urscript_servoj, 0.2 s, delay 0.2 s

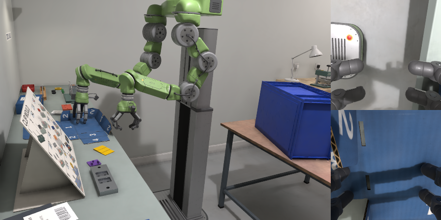R joints -16 7 29 72 42 -124 -35, 549 -68 20, 14 2 -99, -7 100 1, 87, tips 18 -52 146, 18 51 147, -18 52 146, -18 -52 147. L joints -13 -43 57 94 41 -131 -117, 355 163 20, 8 10 -99, 99 6 9, 47, tips 18 31 130, 18 -32 130, -18 -32 130, -18 32 130. Torso joints 823. Base. Camera 683 1350 505, -40 -87 -29, -92 40 5
servoj([-0.2789, 0.1300, 0.5027, 1.2498, 0.7341, -2.1593, -0.6157]) # right
rq_move(79) # right
set_thumb([0.018, -0.052, 0.146]) # right
set_index([0.018, 0.051, 0.147]) # right
set_middle([-0.018, 0.052, 0.146]) # right
set_ring([-0.018, -0.052, 0.147]) # right
servoj([-0.2270, -0.7525, 0.9893, 1.6395, 0.7161, -2.2887, -2.0460]) # left
rq_move(159) # left
set_thumb([0.018, 0.031, 0.130]) # left
set_index([0.018, -0.032, 0.130]) # left
set_middle([-0.018, -0.032, 0.130]) # left
set_ring([-0.018, 0.032, 0.130]) # left
set_torso([0.823])
set_base([0.000, 0.000, 0.0000])

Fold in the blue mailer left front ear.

servoj([-0.2926, 0.1318, 0.4791, 1.2449, 0.6891, -2.1251, -0.6247]) # right
rq_move(60) # right
set_thumb([0.018, -0.054, 0.147]) # right
set_index([0.018, 0.059, 0.147]) # right
set_middle([-0.018, 0.052, 0.147]) # right
set_ring([-0.018, -0.053, 0.147]) # right
servoj([-0.1740, -0.6429, 0.9567, 1.5783, 0.7020, -2.2369, -2.1323]) # left
rq_move(181) # left
set_thumb([0.018, 0.026, 0.130]) # left
set_index([0.018, -0.027, 0.130]) # left
set_middle([-0.018, -0.027, 0.130]) # left
set_ring([-0.018, 0.027, 0.130]) # left
set_base([0.000, 0.000, -0.0002])
